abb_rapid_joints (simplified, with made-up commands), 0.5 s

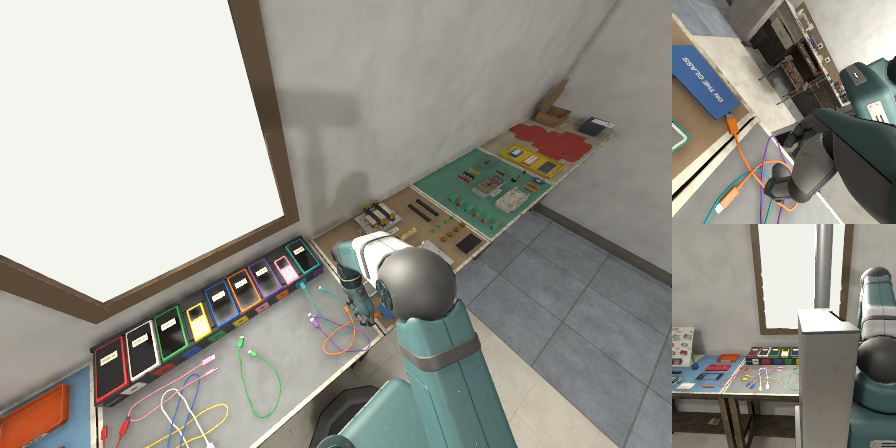R joints -72 51 94 75 159, 190 381 73, -23 -1 -97, -3 -100 1, 17, tips 17 24 106, 17 70 108, 6 43 75. Torso joints 698. Base. Head 52 50. Camera -12 234 825, 40 51 -77, 79 -62 0
MoveAbsJ [-71.5,50.9,93.8,75.0,159.2], v10, fine, tool0;
g_MoveTo 17.2;
Set_thumb [17.2,24.2,106.3];
Set_index [17.2,69.5,107.8];
Set_middle [6.0,43.3,74.5];
Set_torso [697.9];
Set_base [0.0,0.0,0.0];
Set_head [52.0,50.0];

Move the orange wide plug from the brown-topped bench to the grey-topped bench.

MoveAbsJ [-71.6,51.0,93.8,74.9,159.3], v100, fine, tool0;
Set_thumb [16.8,23.4,105.5];
Set_index [17.4,69.7,107.7];
Set_middle [5.9,43.4,74.8];
Set_base [48.9,0.1,0.2];
